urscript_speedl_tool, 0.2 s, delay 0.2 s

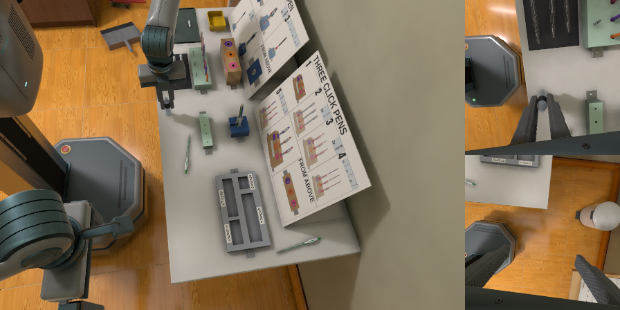R -194 635 101, 0 100 0, 11 0 -99, 128. L -144 867 644, 0 100 0, 98 0 21, 18. Camera 922, 7 88 47, 100 -8 0

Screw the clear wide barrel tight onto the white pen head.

speedl(in_tool([0.000, 0.000, 0.000, 0.00, 0.00, 0.00]), a=5) # right
rq_move(0) # right
speedl(in_tool([0.000, 0.002, -0.076, 0.01, 0.01, 0.00]), a=5) # left
rq_move(230) # left
